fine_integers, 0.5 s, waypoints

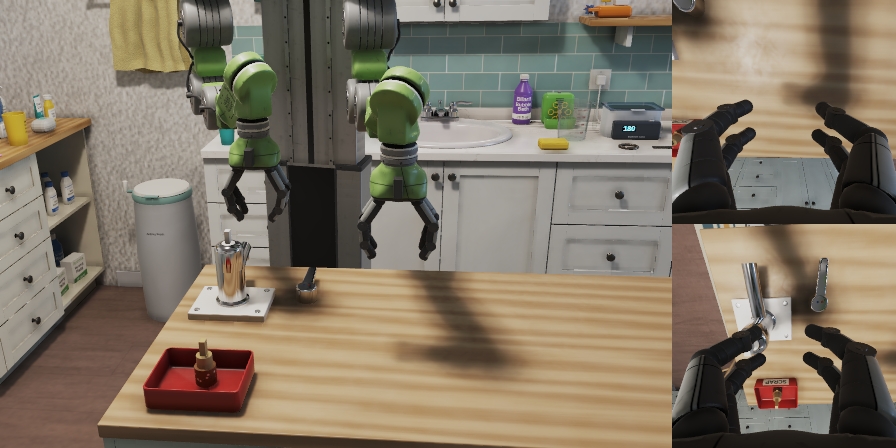R 447 75 195, 0 0 -100, -19 98 0, 47, tips 18 -32 147, 18 31 147, -18 31 146, -18 -31 146. L 535 368 189, -1 0 -100, -20 98 0, 70, tips 19 43 147, 18 -43 147, -18 -43 147, -18 43 146. Base. Camera 1562 591 633, -89 -29 -36, -30 95 -2
44693,7506,19533,-2996,31269,-70,4703,1839,-3165,14657,1842,3138,14667,-1842,3089,14633,-1842,-3089,14611,53501,36837,18901,3078,-31211,-30,6984,1852,4276,14662,1842,-4308,14702,-1842,-4282,14685,-1842,4308,14642,0,0,0

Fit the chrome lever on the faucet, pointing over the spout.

41212,15190,13642,-2697,31330,38,4750,1839,-3185,14659,1842,3174,14668,-1842,3078,14629,-1842,-3115,14604,53500,36884,18890,3077,-31212,-20,7032,1852,4299,14663,1842,-4343,14703,-1842,-4317,14686,-1842,4341,14644,-2,17,6
